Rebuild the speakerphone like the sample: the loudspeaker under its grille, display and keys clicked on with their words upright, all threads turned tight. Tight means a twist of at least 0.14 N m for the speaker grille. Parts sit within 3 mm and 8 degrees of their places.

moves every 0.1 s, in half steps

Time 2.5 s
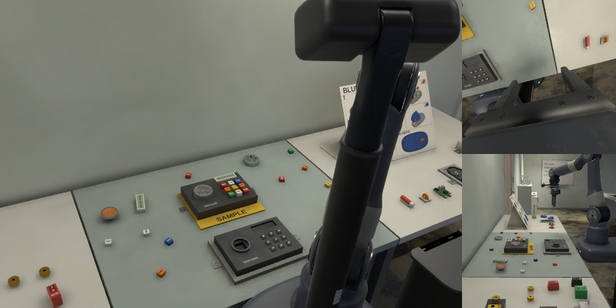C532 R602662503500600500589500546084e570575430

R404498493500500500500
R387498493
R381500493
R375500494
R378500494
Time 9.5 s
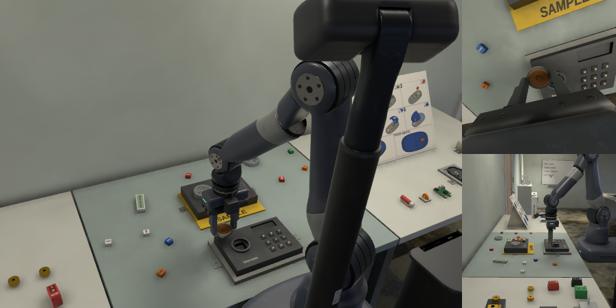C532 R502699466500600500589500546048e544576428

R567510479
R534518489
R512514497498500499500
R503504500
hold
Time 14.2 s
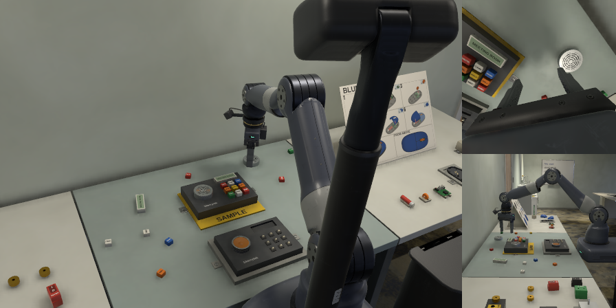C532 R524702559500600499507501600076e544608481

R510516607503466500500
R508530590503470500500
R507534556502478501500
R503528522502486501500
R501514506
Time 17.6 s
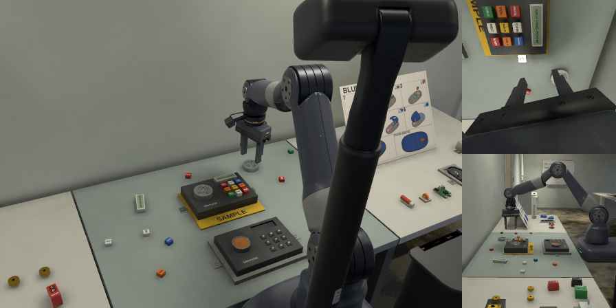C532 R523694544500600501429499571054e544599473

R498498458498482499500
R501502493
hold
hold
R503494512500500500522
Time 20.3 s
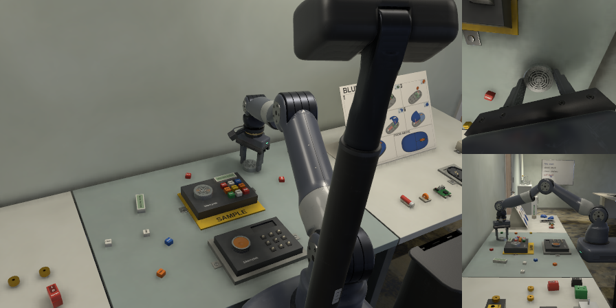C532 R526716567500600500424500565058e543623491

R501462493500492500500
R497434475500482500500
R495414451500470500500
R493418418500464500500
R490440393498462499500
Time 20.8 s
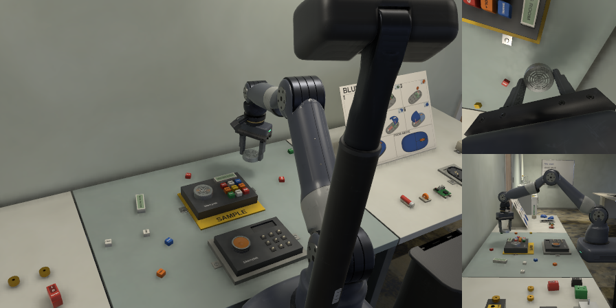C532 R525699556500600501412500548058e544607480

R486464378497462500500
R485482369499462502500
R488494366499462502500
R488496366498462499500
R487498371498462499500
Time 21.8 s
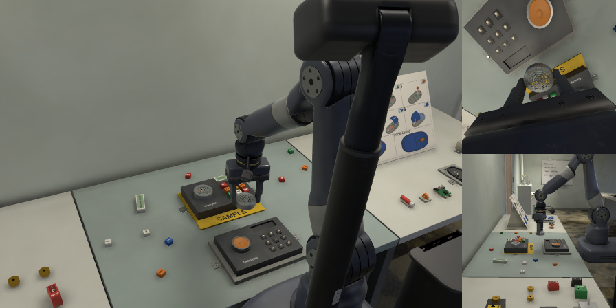C532 R517694486501600501403501477058e548577434

R488502379499464502500
R488502392497468500500
R492510423497474500500
R496518459499484502500
R497514485
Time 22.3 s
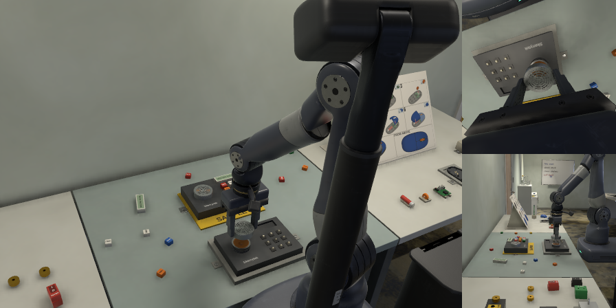C532 R514697462500600500412500452058e552574421

R500504497
hold
hold
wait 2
R502500501
R500502503
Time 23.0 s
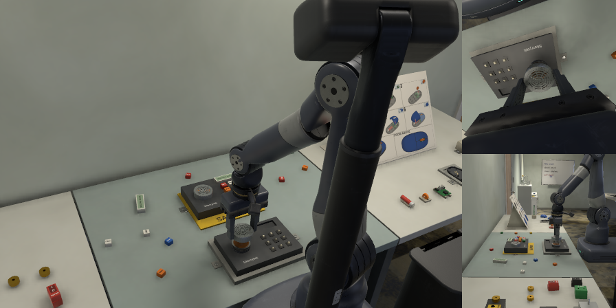C532 R514697462500600500412500452058e552574422

hold
R502500501
hold
hold
R502508501
R502518501
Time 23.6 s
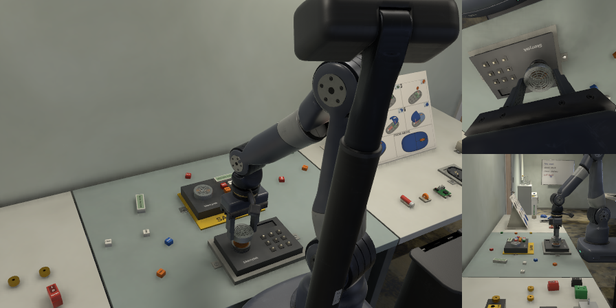C532 R514699462500600500412500452058e551574423

R502526501
R500530500
R500524500
R502516501
R502512501
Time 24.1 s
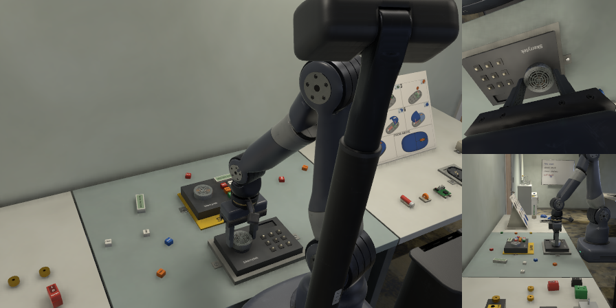C532 R514705462500600500412500452058e546576428

R500512500
hold
hold
hold
R503500500501546498500
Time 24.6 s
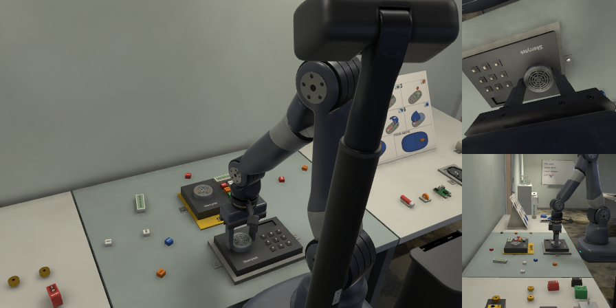C532 R514707462500600500411500455058e545576429

R503500500501592498500
R503502500500608497500
R503502500500606497500
R503502500500608497500
R503502500500608497500
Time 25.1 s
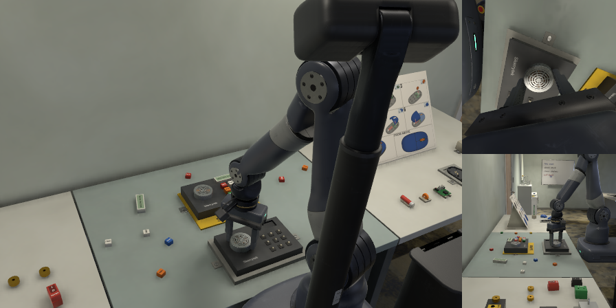C532 R514707462499600500415499552058e545576429

R503502500500610497500
R503500500500608497500
R503500500500610497500
R501500498500610497500
R500500500500610500500
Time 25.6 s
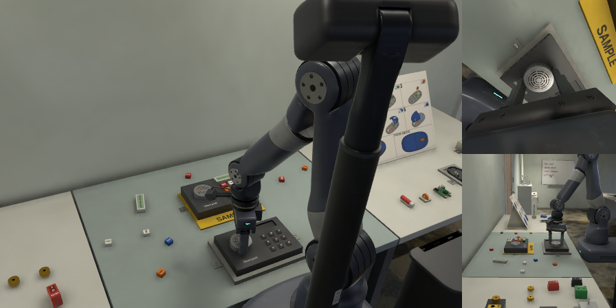C532 R514707462500600500501500600058e545576429

R500500500500608500500
R500500500500610500500
R500500500500610500500
R500500500500610500500
R500500500501608498500
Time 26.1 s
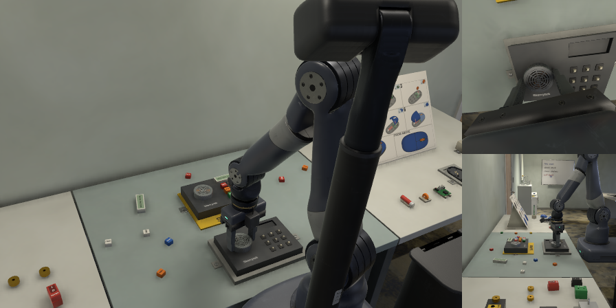C532 R514707462500600500586500551058e545576429

R502500501501610498500
R502500501501608498500
R502500501501610498500
R502500501501610498500
R502500501501610498500
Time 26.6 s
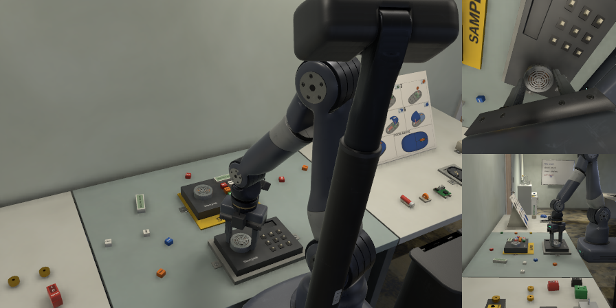C532 R514707462499600500588501453058e545576429

R502500501500610497500
R502500501500612497500
R502500501500610497500
R502500501500610497500
R502500501498608499500
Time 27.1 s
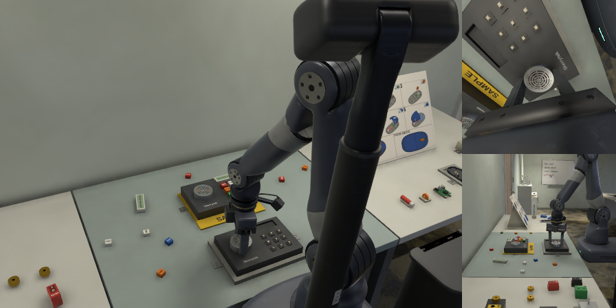C532 R514707462500600500515500401058e544576430

R502500501500608500500
R502500501500602500500
R502500501500566500500
hold
R501500498500504500500
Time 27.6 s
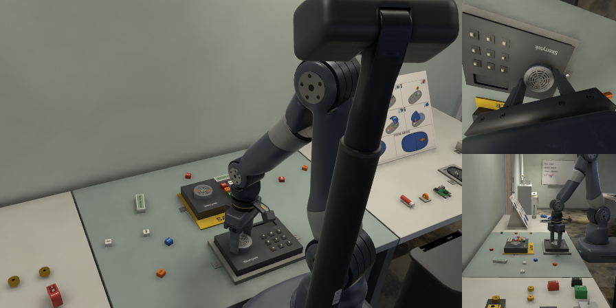C532 R514707462500600500448500414058e544577430

hold
hold
R501500498500500500510
R501500498500500500509
R502500501
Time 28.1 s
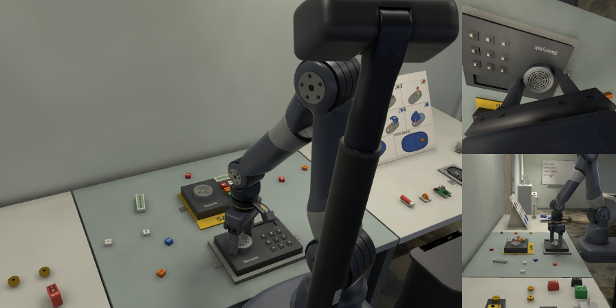C532 R514707462500600500448500415067e544577430

hold
R502500501500492500500
R500498500500456500500
R500498500500416500500
R503498500499398502500
R503500500499394502500
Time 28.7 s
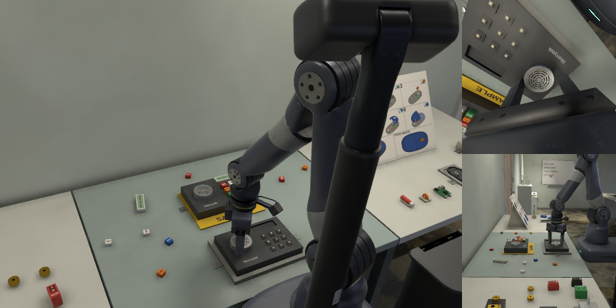C532 R514707462500600500498500400067e544576430

R503500500500394500500
R500500500500394500500
R500500500499394502500
R502500501499392502500
R503498500500394500500
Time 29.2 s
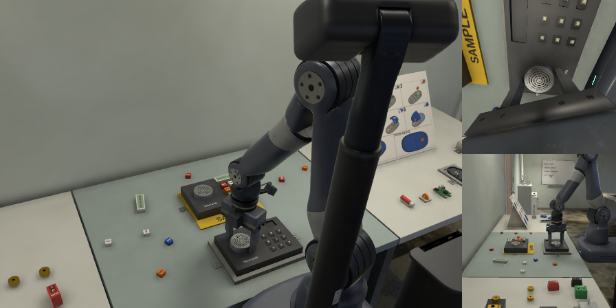C532 R514707462500600500583500445067e544577430

R501498498500394500500
R500500500499394502500
R502500501499394502500
R502500501500394500500
R501500498500394500500
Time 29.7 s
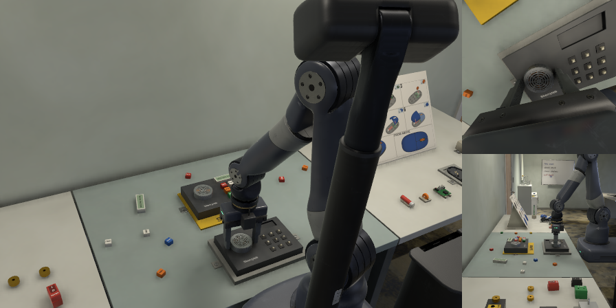C532 R514707462500600500591500541067e544576430

R500500500500392500500
R502498501500394500500
R502498501499396502500
R501500498499392502500
R501500498500394500500
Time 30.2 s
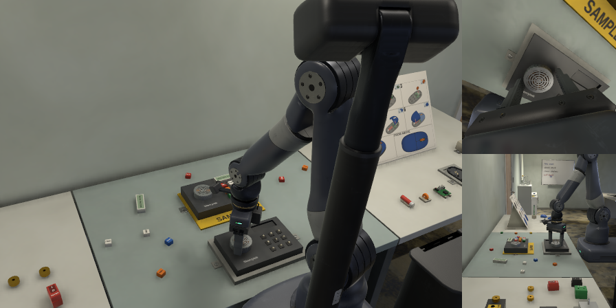C532 R514707462500600500524500597067e545576430

R503500500500402500486
R502500501500438500500
hold
R500498500500496500500
R500498500500508500500
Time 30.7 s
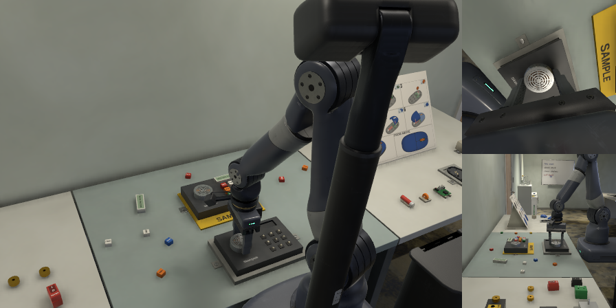C532 R514707462500600500467500594058e544577430

R500500500500546500500
R500500500500584500500
R500500500500602500500
R500500500500606500500
R500500500501606498500
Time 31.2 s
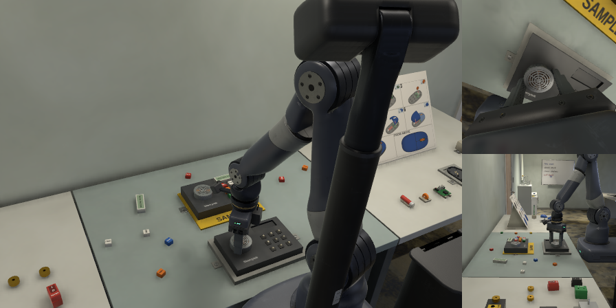C532 R514707462500600500538500592058e544577430

R502500501501608498500
R502500501501608498500
R502500501501604498500
R502500501501606498500
R502500501501608498500
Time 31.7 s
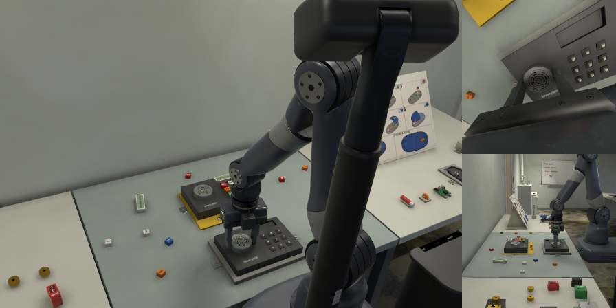C532 R514708462499600500598501518058e544577430

R502500501501608498500
R502500501500606497500
R502500501500608497500
R502500501500606497500
R502500501500604497500
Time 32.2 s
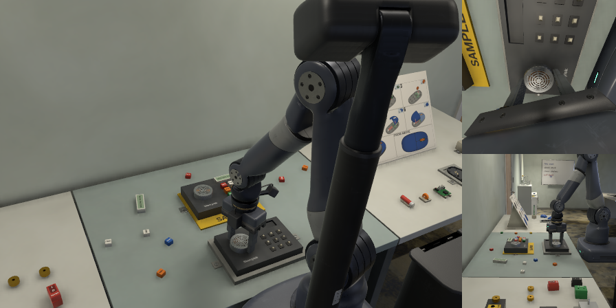C532 R514708462499600500567501426058e544577430

R502500501500606497500
R502500501498606499500
R502500501498610499500
R502500501500610500500
R502500501500600500500
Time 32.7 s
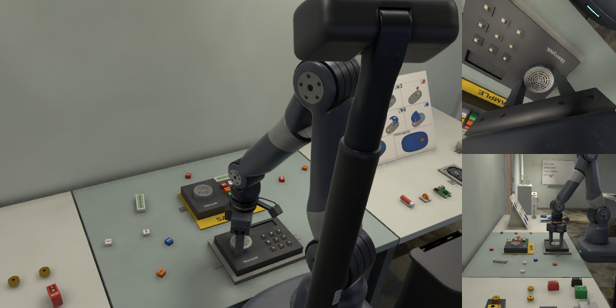C532 R514708462500600500473500404058e544577430

R502500501500560500500
R502500501500522500500
hold
hold
R502500501500498500510
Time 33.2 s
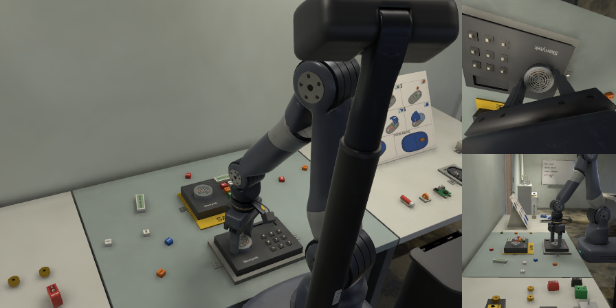C532 R514708462500600500447500415058e544577430

hold
hold
hold
R501498498500492500500
R501498498500456500500
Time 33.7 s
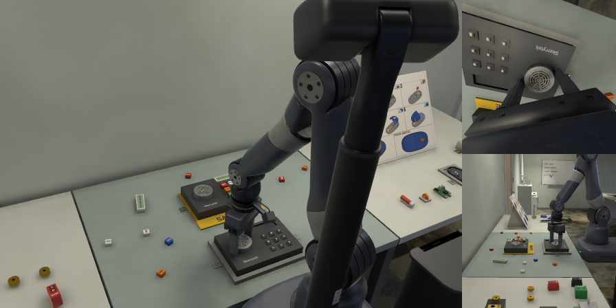C532 R514708462500600500450500414068e544577430

R501498498500416500500
R500500500499396502500
R502500501499394502500
R502500501500394500500
R503498500500392500500
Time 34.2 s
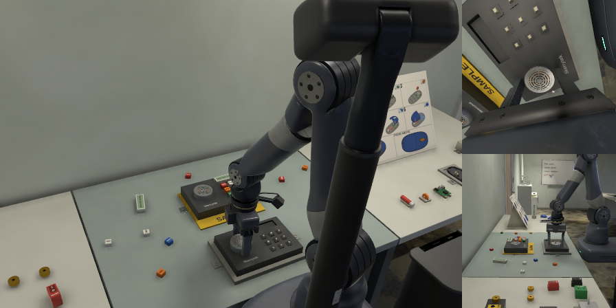C532 R514708462500600500537500407068e544577430

R501498498499392502500
R500500500499392502500
R500500500500394500500
R502500501500396500500
R503500500500392500500
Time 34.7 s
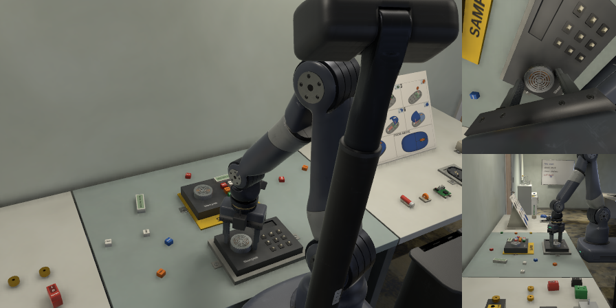C532 R514708462500600500598500482068e544577430

R502500501499394502500
R500498500499392502500
R500498500500394500500
R501500498500392500500
R503500500500394500500
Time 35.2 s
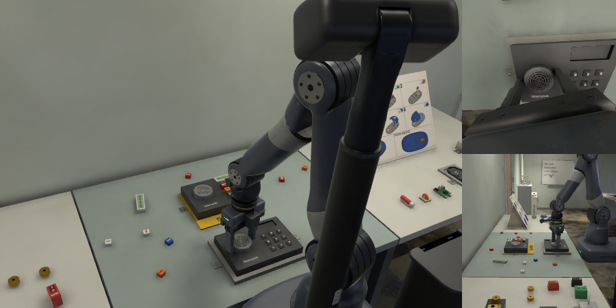C532 R514708462500600500568500573068e544577430

R503500500499392502500
R500500500499394502500
R500500500500394500500
R502498501500400500486
R502498501500436500500
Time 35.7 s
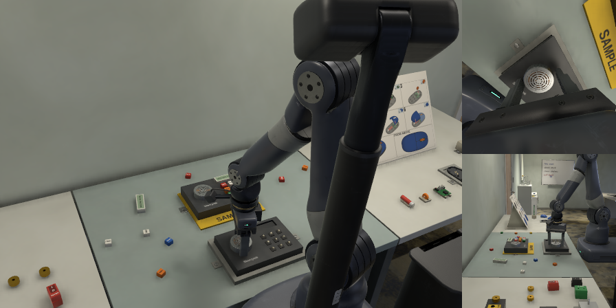C532 R514708462500600500485500599068e544577430

R502500501500478500500
R500500500
R500500500500508500500
R500500500500544500495
R500500500500582500500
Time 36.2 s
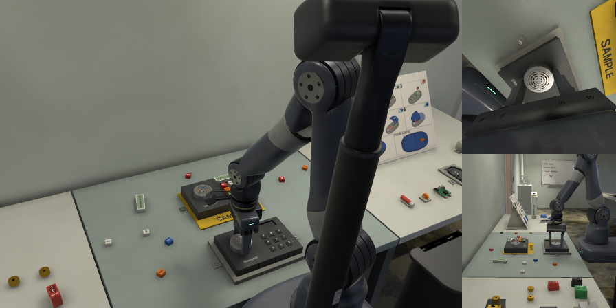C532 R514708462500600500481500598058e544577430

R502502501500598500500
R502502501501602498500
R502502501501604498500
R502502501501604498500
R502502501503604500500
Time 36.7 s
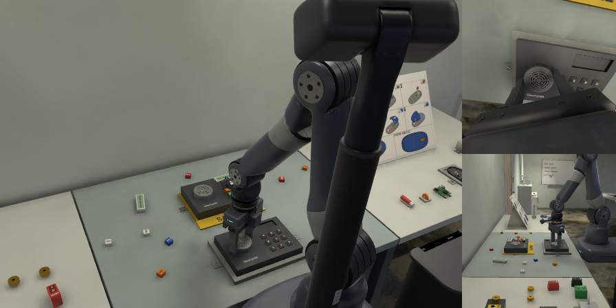C532 R514708462500600499561501579058e544577430

R502502501501604498500
R502500501501602498500
R502500501501602498500
R502500501502604497500
R502500501501604496500
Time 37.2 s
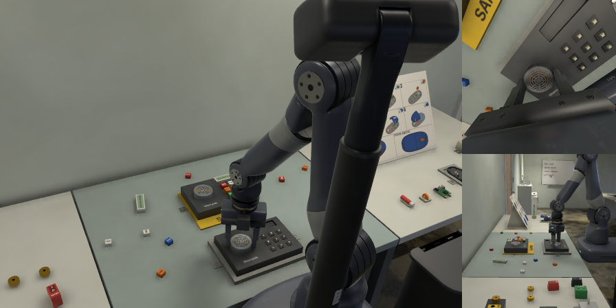C532 R514708462499600500600501494058e544577430

R502500501500602497500
R502500501500604497500
R502500501500604497500
R502500501500602497500
R502500501500602497500
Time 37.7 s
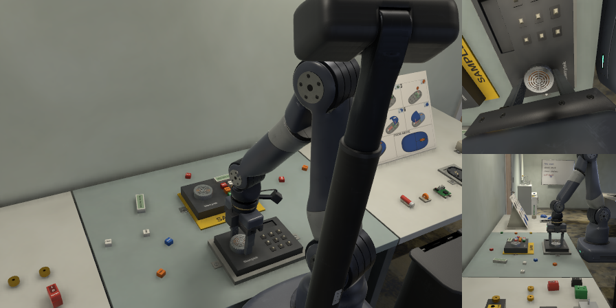C532 R514708462500600500543500410058e544577430

R502500501498602499500
R502500501500602500500
R502500501500596500500
R502500501500576500500
R500500503500552500500
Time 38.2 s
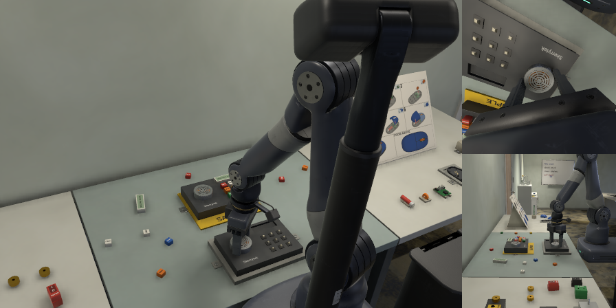C532 R514708462500600500464500407059e544577431

R500500503500528500500
R500500503500510500500
hold
hold
R502500501500502500510
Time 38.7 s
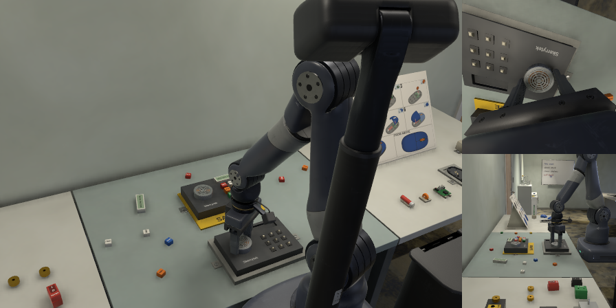C532 R514708462500600500449500414058e544577431

R502500501500502500509
R502500501
hold
R502490501
R501476498500498500500
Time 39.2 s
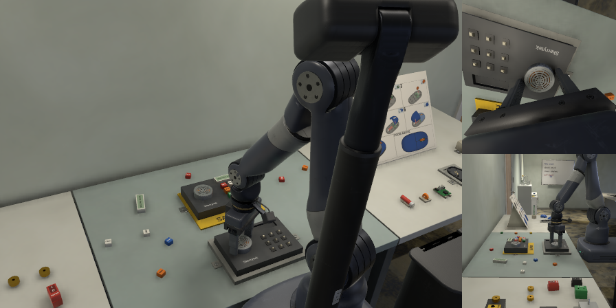C532 R514708462500600500448500415067e544577430

R485470509500482500475
R458472528500456500500
R430480547500434500500
R408490560500418500500
R398498565499412502500
